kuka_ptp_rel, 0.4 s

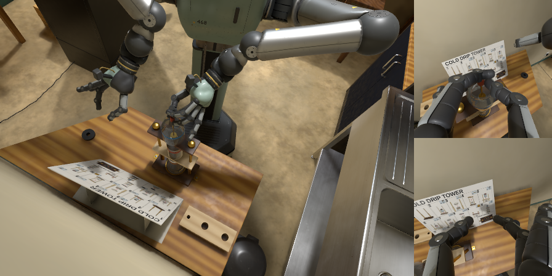R joints 146 27 -139 136 -74 -14 -54, 527 -298 400, 59 -41 -69, -54 -84 3, 36, tips 0 -27 145, 23 99 132, 0 26 146, -23 103 129. L joints 117 29 -110 129 -33 -32 -139, 522 -84 421, 60 -61 -52, -75 -66 -8, 12, tips 0 11 144, 23 10 136, 0 -18 148, -23 -79 145. Torso joints 793. Base. Camera 900 13 1039, -46 2 -89, -13 99 9

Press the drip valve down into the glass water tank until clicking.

R: PTP_REL {A1 -0.06, A2 -0.01, A3 -0.02, A4 -0.06, A5 0.03, A6 -0.04, A7 -0.04}
R: GRIP(36.3)
L: PTP_REL {A1 0.27, A2 0.09, A3 0.24, A4 -0.11, A5 -0.28, A6 0.45, A7 0.21}
L: GRIP(32.3)
L: SET_thumb({thumb_x 0.0, thumb_y 13.2, thumb_z 0.7})
L: SET_index({index_x 0.0, index_y -25.5, index_z 8.2})
L: SET_middle({middle_x 0.0, middle_y -8.6, middle_z -1.5})
L: SET_ring({ring_x 0.0, ring_y -16.5, ring_z -9.9})
